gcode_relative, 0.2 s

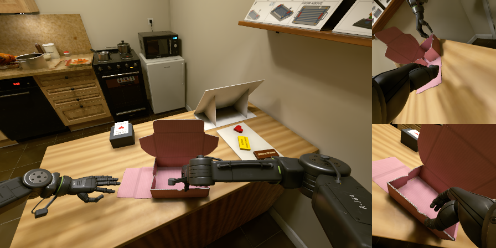R 437 -21 945, -15 13 -98, 99 6 -14, 26, tips 13 20 105, 18 58 105, 3 59 105, -11 59 102, -24 61 91. L 437 320 896, 7 -14 -99, -29 94 -15, 30, tips 39 -70 70, 21 -100 99, 4 -127 88, -15 -122 82, -31 -101 75. Base. Head -4 39. Camera 139 -4 1484, 77 -5 -63, -7 -100 0

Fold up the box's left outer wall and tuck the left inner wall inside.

T1 G91 G1 X0.0 Y0.0 Z-1.6 A0.0 B0.0 C0.0 S26.2
T2 G91 G1 X0.0 Y0.0 Z0.0 A0.0 B0.0 C0.0 S31.0
T2 M100 (thumb) 2.7 -2.3 -3.9
T2 M100 (index) 0.1 -1.4 -0.8
T2 M100 (little) -1.0 -2.3 -3.4
